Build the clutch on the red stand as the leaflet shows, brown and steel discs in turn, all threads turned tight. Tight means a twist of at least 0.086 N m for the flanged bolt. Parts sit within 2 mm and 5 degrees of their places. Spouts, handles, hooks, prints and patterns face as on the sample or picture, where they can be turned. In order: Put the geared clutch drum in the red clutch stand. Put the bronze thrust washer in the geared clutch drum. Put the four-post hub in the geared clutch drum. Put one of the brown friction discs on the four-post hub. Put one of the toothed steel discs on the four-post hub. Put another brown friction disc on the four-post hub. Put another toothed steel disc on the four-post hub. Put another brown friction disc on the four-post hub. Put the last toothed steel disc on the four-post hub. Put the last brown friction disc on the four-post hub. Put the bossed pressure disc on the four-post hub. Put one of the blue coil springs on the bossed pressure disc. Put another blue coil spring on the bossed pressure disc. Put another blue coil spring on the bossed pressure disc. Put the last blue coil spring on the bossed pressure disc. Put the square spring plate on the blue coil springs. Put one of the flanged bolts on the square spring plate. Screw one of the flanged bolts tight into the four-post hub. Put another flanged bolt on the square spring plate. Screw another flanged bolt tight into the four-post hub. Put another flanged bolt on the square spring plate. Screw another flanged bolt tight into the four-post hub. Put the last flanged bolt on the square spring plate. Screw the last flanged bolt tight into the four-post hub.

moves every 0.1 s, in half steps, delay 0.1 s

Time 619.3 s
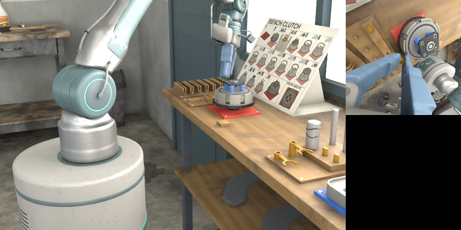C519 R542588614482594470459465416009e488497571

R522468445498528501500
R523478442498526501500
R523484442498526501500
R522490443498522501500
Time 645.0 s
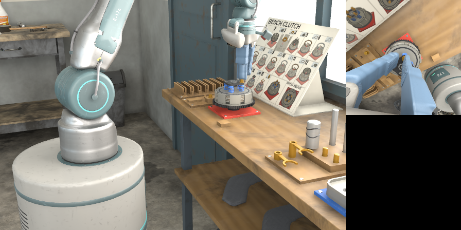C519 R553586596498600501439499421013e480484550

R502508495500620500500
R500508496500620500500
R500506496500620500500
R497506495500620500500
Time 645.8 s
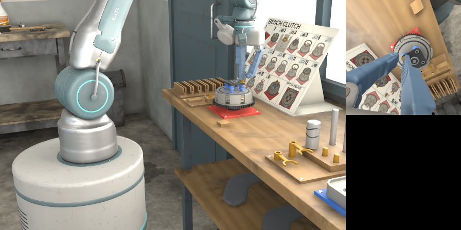C519 R554586594500600502427499568013e479483548

R494506496500620500500
R492506497500622500500
R492506497500622500500
R493506499500620500500
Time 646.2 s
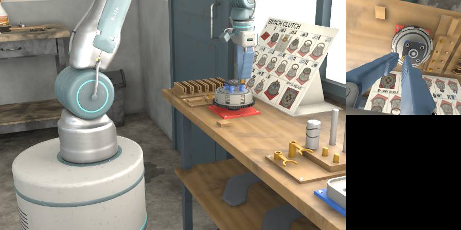C519 R553586594501600501503499600013e478482548

R493506499498620501500
R493506499498622501500
R494506501498622501500
R494506501500620500500
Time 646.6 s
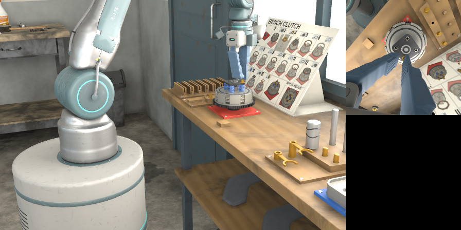C519 R552586594501600500576499565013e478482549

R495506503498620501500
R495506503498622501500
R496506502498622501500
R498506501500622500500
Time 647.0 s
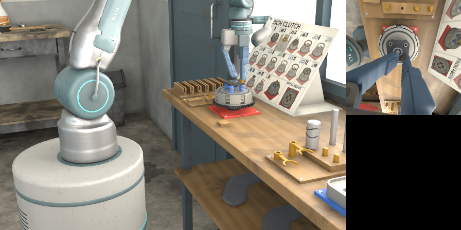C519 R552586595500600498599500486013e478483550

R499506503500614500500
R498506501501574502500
R497506499501530502500
hold
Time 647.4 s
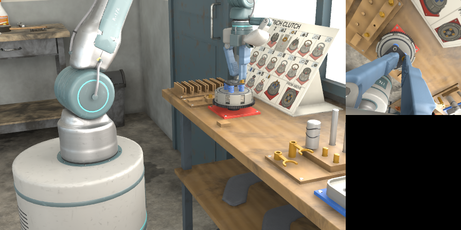C519 R552586596499600499571500430013e479483550

R496506497498502501500
hold
hold
R494496496500456500500
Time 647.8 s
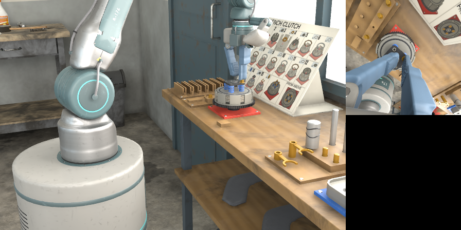C519 R552586596499600498571500429013e479483550

R494488496501408502500
R495488494501384502500
R497492493502384499500
R499496494502384499500
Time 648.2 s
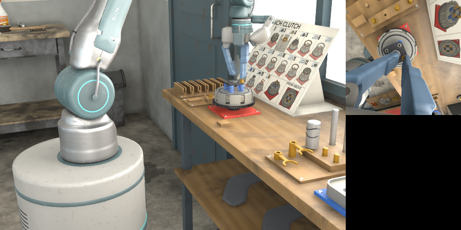C519 R551585595499600498599501484013e478483549

R499496494500384500500
R500498496500382500500
R500498496502382499500
R503498496502384499500
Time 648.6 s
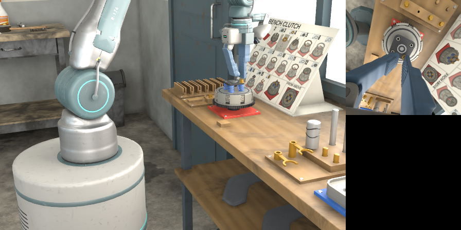C519 R552585594501600499578500562013e477482548

R503498496499384498500
R504498498499384498500
R504498498500384500500
R504498498500384500500
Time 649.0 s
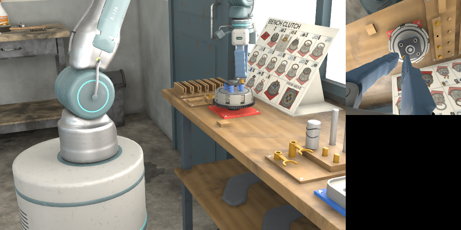C519 R553585594502600501507499600013e477482548

R503498501500384500500
R501498502500384500500
R502498504500382500500
R502498504500382500500
